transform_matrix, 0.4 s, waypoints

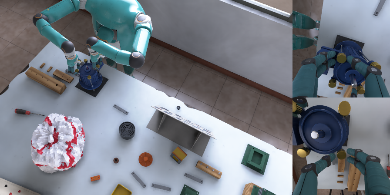R 443 -52 206, 0 -1 -100, 99 11 0, 28, tips 0 -23 146, 12 22 147, -12 22 146. L 343 50 204, 0 -2 -100, 97 24 0, 28, tips 0 23 145, 12 -22 146, -12 -22 146. Base. Camera 1022 740 1529, -42 -19 -89, -48 88 4
right matrix: -0.106 0.994 0.001 0.443 0.994 0.106 -0.010 -0.052 -0.010 0.000 -1.000 0.206; gripper: 0.028; thumb: 0.000 -0.023 0.146; index: 0.012 0.022 0.147; middle: -0.012 0.022 0.146
left matrix: -0.245 0.970 0.000 0.343 0.969 0.245 -0.017 0.050 -0.016 -0.005 -1.000 0.204; gripper: 0.028; thumb: 0.000 0.023 0.145; index: 0.012 -0.022 0.146; middle: -0.012 -0.022 0.146
base: 0.000 0.000 0.000

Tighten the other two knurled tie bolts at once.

right matrix: -0.847 0.531 -0.002 0.443 0.531 0.847 -0.008 -0.052 -0.003 -0.007 -1.000 0.207; gripper: 0.016; thumb: 0.000 -0.019 0.146; index: 0.012 0.014 0.147; middle: -0.012 0.014 0.146
left matrix: -0.911 0.412 -0.002 0.343 0.412 0.911 -0.017 0.050 -0.005 -0.016 -1.000 0.204; gripper: 0.019; thumb: 0.000 0.022 0.145; index: 0.012 -0.014 0.146; middle: -0.012 -0.016 0.146
